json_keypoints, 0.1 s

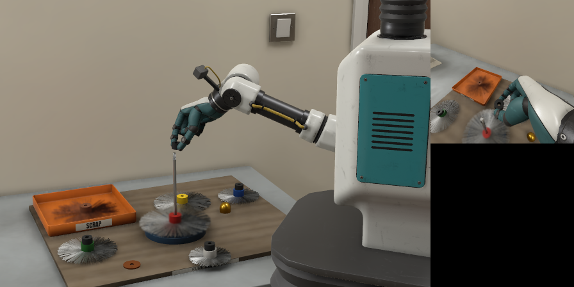R 549 -445 982, 33 40 -85, 78 -63 0, 10, tips 15 29 124, 16 61 126, 7 45 63, -10 42 56, -22 42 51. Base. Camera -97 1001 1468, 34 -89 -29, -93 -36 0
{"arm": {"points": [509.6, -493.9, 1084.0, 537.7, -436.0, 981.6, 560.7, -454.5, 981.7], "thumb": [15.3, 28.5, 124.4], "index": [16.1, 61.3, 125.6], "middle": [6.6, 45.0, 62.7], "ring": [-10.0, 42.3, 55.8], "little": [-21.9, 41.9, 50.7]}, "base": [0.0, 0.0, 0.000]}

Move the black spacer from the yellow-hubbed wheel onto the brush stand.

{"arm": {"points": [498.6, -460.6, 1102.7, 528.4, -403.2, 1001.1, 544.5, -415.0, 1001.1], "thumb": [16.2, 37.5, 122.4], "index": [17.2, 53.1, 123.1], "middle": [6.6, 45.0, 62.6], "ring": [-10.4, 41.8, 56.4], "little": [-21.6, 41.9, 50.6]}}
